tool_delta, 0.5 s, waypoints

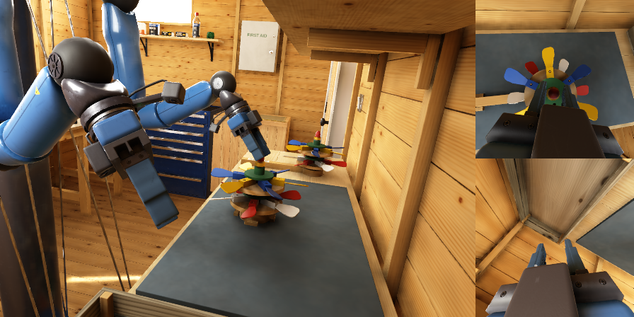R -77 177 352, 57 73 -37, -16 54 82, 40. L 84 223 847, 54 79 -29, -47 0 -88, 33. Base. Camera 432, 2 27 96, 100 -8 0

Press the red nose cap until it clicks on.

R482518497496495483500 L512485461500500500500 B500500500
